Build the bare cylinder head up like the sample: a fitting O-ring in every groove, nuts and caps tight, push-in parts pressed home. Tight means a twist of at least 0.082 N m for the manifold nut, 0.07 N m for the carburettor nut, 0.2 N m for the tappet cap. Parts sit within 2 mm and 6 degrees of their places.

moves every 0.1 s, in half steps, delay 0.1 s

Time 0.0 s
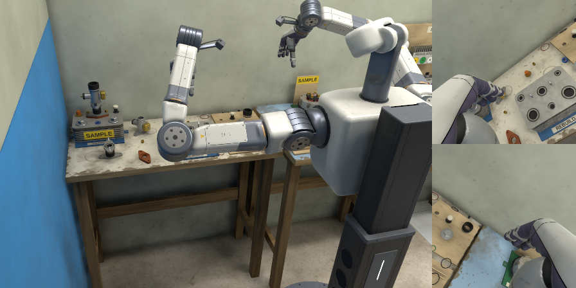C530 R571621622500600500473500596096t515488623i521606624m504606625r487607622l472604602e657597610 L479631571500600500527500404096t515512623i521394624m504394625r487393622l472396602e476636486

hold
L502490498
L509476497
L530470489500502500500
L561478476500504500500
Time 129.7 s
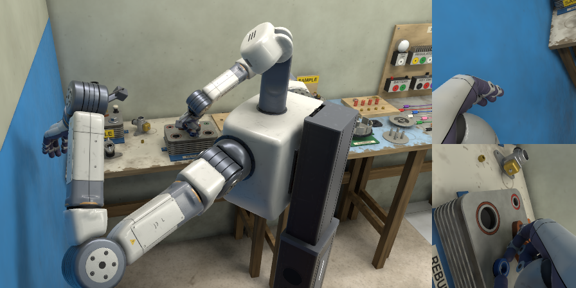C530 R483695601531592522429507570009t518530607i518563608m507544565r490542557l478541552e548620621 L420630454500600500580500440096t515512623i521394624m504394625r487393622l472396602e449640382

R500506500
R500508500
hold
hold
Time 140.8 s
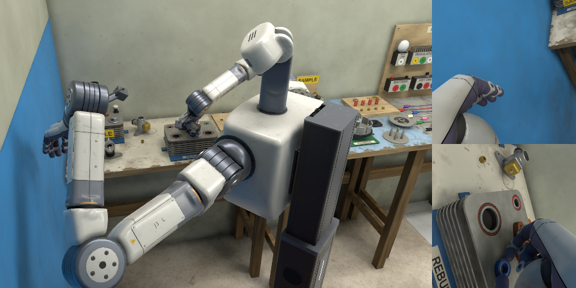C530 R483695600531592522429507570009t516530606i518564608m507544565r490542557l478541552e548622621 L420630455500600500580500440096t515512623i521394624m504394625r487393622l472396602e449640382

R500506500
hold
R498506500
R496504501
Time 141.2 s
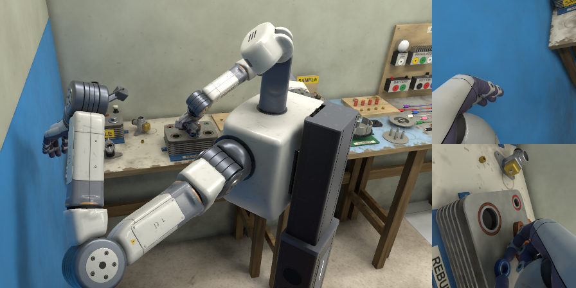C530 R483695600531592522429507570009t516530606i518564608m507544565r490542557l478541552e548622621 L420630454500600500580500440096t515512623i521394624m504394625r487393622l472396602e449640382

R495502503
Rt502502498i500495499l501500500
R495502503
R493500505
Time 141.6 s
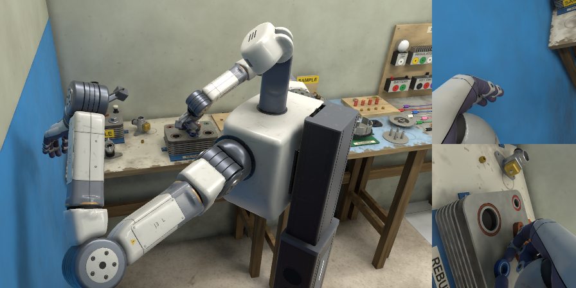C530 R483695600531592522429507570009t517529607i518563608m507544565r490542557l478541552e548622621 L420630454500600500580500440096t515512623i521394624m504394625r487393622l472396602e449640382

hold
R495500507
R500500502
R500502500
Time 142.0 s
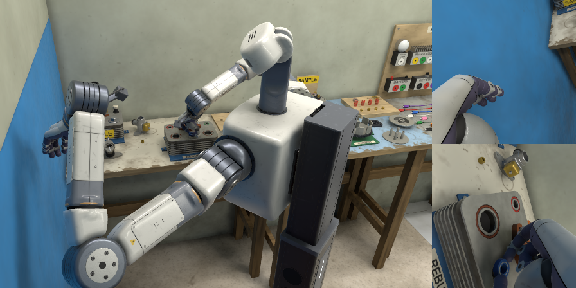C530 R482695601531592522429507570009t518529606i518563608m507544565r490542557l478541552e548622621 L420630454500600500580500440096t515512623i521394624m504394625r487393622l472396602e449640382

R500504498
R500506500
R500506500
R502508500
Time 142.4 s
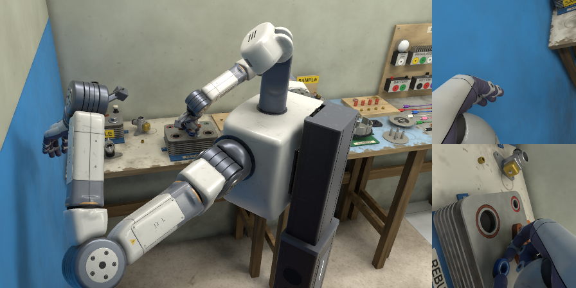C530 R482695601531592522429507570009t518530606i518563608m507544565r490542557l478541552e548622621 L420630454500600500580500440096t515512623i521394624m504394625r487393622l472396602e449640382

R502506502
R505504505
hold
R505502505
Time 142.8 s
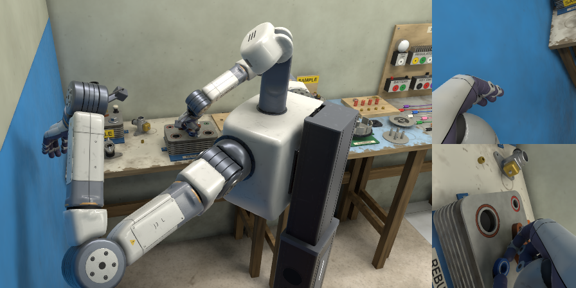C530 R482695601531593522429507570009t519530606i518563608m507544565r490542557l478541552e549622621 L420631454500600500580500440096t515512623i521394624m504394625r487393622l472396602e449640382

R507500507
R507502507
R502504502
R500506498
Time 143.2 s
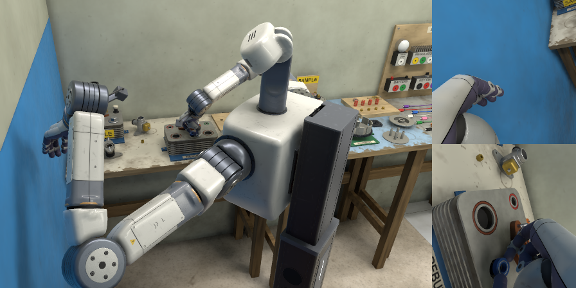C530 R483695602531592522429507570009t519530606i518564608m507544565r490542557l478541552e550622621 L420630454500600500580500440096t515512623i521394624m504394625r487393622l472396602e449640382

R498508498
hold
R500504500t499501500
R502502498
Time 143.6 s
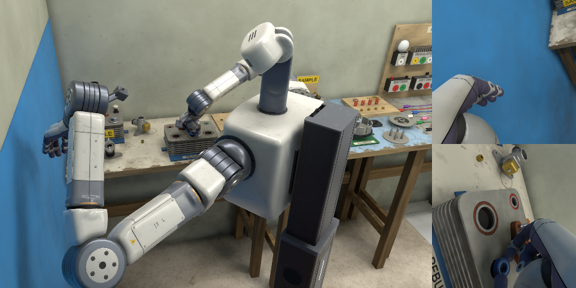C530 R483695601531592522429507570009t518530606i518564608m507544565r490542557l478541552e549622621 L420630454500600500580500440096t515512623i521394624m504394625r487393622l472396602e449640382

hold
R502502498
R505500497
R507502497
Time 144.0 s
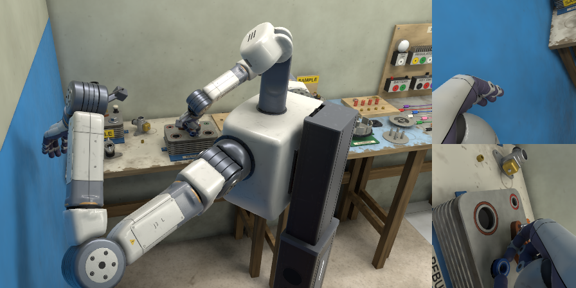C530 R483695601531592522429507570009t518530606i518563608m507544565r490542557l478541552e550622621 L420631454500600500580500440096t515512623i521394624m504394625r487393622l472396602e449640382

R504504501
R504506501
R504506501
R504508503
